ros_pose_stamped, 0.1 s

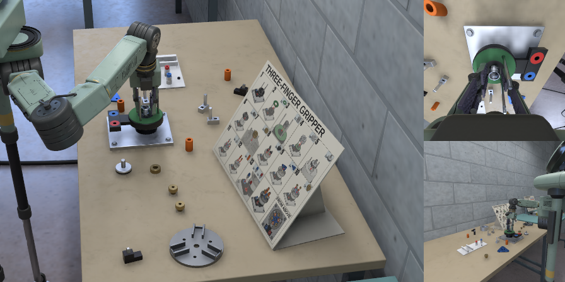R 548 64 94, -4 19 -98, -97 -25 -1, 28. Base. Camera 825 -1555 1139, -4 81 -58, 100 7 3
pose: {position: {x: 0.5482, y: 0.0640, z: 0.0937}, orientation: {x: -0.787, y: 0.609, z: 0.076, w: 0.064}}
gripper: {position: 0.0277}
base: {forward: 0.0000, left: 0.0000, turn_left: 0.000}

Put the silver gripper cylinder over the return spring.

pose: {position: {x: 0.5482, y: 0.0641, z: 0.1032}, orientation: {x: -0.787, y: 0.609, z: 0.076, w: 0.064}}
gripper: {position: 0.0377}
base: {forward: 0.0000, left: -0.0001, turn_left: 0.000}
